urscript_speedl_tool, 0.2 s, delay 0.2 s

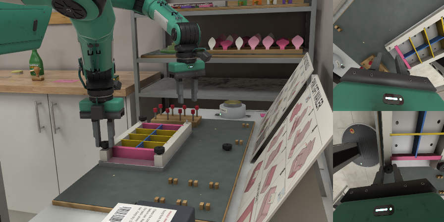R -182 333 961, 0 100 0, 99 0 -15, 26. L 59 269 1182, 0 100 0, -89 0 -46, 40. Base. Camera 1231, -1 25 97, 100 4 0

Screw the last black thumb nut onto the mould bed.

speedl(in_tool([0.000, 0.000, 0.000, 0.00, 0.00, 0.00]), a=5) # right
rq_move(255) # right
speedl(in_tool([0.213, -0.092, 0.055, -0.03, 0.00, 1.10]), a=5) # left
rq_move(163) # left
set_base([0.000, 0.000, 0.00])
